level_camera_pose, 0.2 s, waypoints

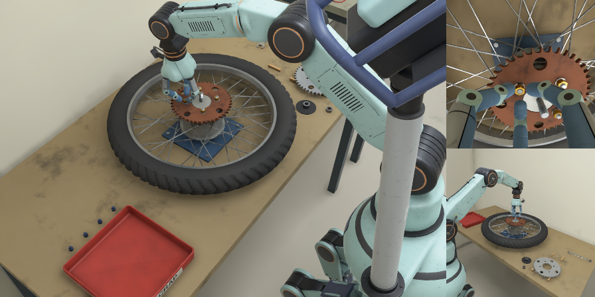R -114 927 1012, 10 99 2, 94 -10 33, 19, tips 0 -17 147, 15 8 146, -15 8 147. Base. Camera 1083, -1 75 66, 100 1 0
R471732503510599502594490533019t500500500i500500500m500500500 B500500500

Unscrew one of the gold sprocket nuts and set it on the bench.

R472732503510599502598491484018t500501500i499499500
